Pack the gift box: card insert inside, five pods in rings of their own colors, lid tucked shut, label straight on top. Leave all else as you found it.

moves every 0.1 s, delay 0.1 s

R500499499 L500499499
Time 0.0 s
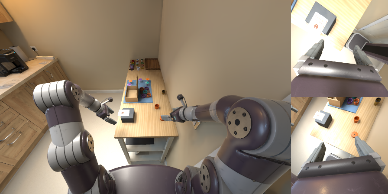C544 R539634347459573554582503558094e553540269 L445658357541590515539498408094e439555304

R500497499 L500497499
R501491498e500491500 L500490499e500491500
R501483498e500482501 L500482498e500482500
R500476499e500478500 L501477498e500478500
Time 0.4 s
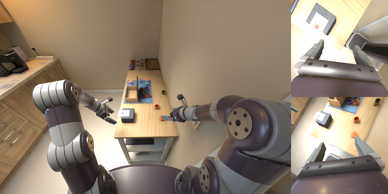C544 R539633346459573554582503558094e553541269 L445657357541590515539498408094e439556304

R500473499e499478496 L501473499e501477498
R500474499e499478497 L500474499e501478498
R500478499e500479500 L500478499e500480500
R501480499e500480501 L500480499e500480501
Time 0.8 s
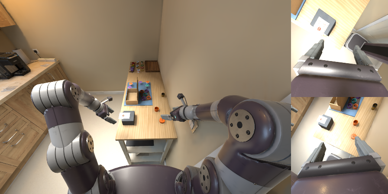C544 R539632347459574554582503558094e553541268 L445656357540590515539498408094e439555303

R501480499e500480500 L501480499e500480501
R500482499e500481502 L501482499e499481502
R500488498e501483505 L500488499e499485503
L500495499
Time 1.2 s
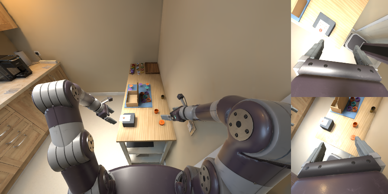C544 R539633347459573554582503558094e553541269 L445657357541590515539497408094e439556303

hold
hold
hold
hold
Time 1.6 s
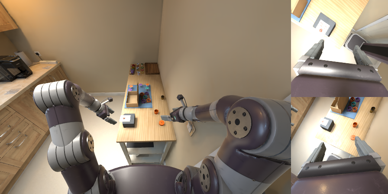C544 R539634346459574554582503558094e553540269 L445658357541590515539497408094e439555304

B500501499
B499505496
B497512491
B496520485
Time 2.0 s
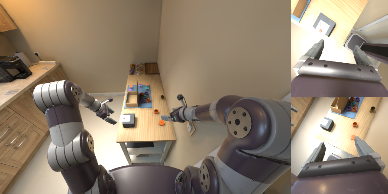C544 R539634346459573554581503558094e553540270 L445657357540590515539498408094e438555304

B494527479
B493534473
B492540469
B491545465
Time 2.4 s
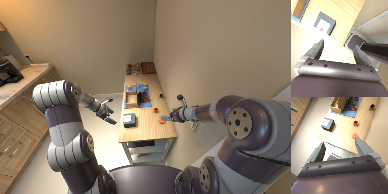C544 R539634346459573554581503558094e554540270 L445657357540590515539498408094e439555304

B490551460
B490556456
B489561453
R497498499 B489563451
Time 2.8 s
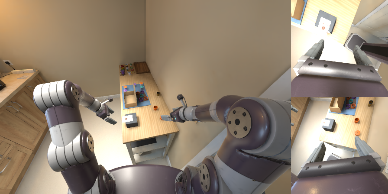C544 R539634347459573554581503558094e555540271 L445657357540590515539498408094e440555304

B488566448
B488568447
B488569446
B488570445
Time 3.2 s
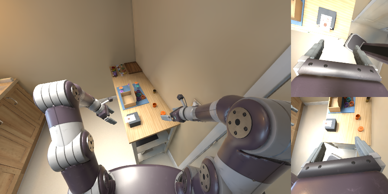C543 R539633347459573554581503558094e556540272 L445657357540590515539498408094e441555304

B487570446
B487569447
B488565449
B489564450
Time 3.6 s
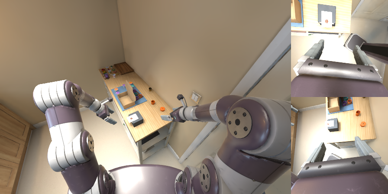C543 R539633347459573554582503558094e557540272 L446657357541590515539498408094e442555304

B489561452
B490556456
B490551460
B491546464
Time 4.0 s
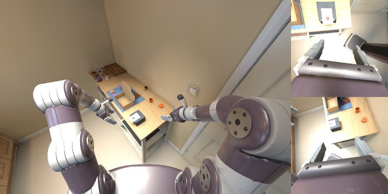C544 R540633347459573554582503558094e556540271 L446657357541590515539497408094e441555304

B492540469
B494533474
B495526479
B496520484
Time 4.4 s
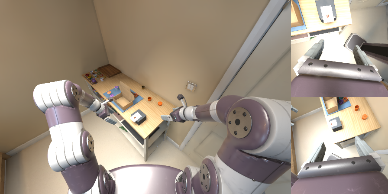C543 R540633347459574554582503558094e556540271 L446657357541590515539497408094e441555304

B497513490
B498506496
B500503498
B502506497
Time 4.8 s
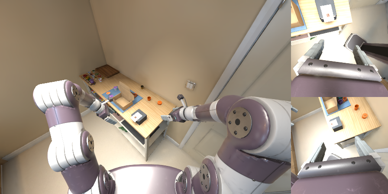C544 R540634347459574554582503558094e554540270 L446657357541590515539497408094e440555304

B505511494
B507516491
B509520489
B510525487
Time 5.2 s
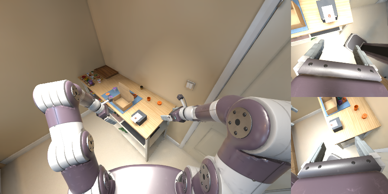C544 R539634347459573554581503558094e553540270 L445657357540590515539498408094e439555303

B512530484
B515534481
B517538479
B518542477
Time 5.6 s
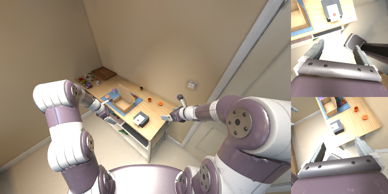C543 R539633347459573554581503558094e555540270 L445657357540590515539498408094e440555303

B519546475
B521549473
B523552472
B525556470
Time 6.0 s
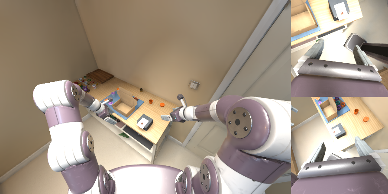C543 R539633347459573554581503558094e556540269 L445657357540590515539498408094e441555302

B525557468
B526559467
B527562466
B529565465
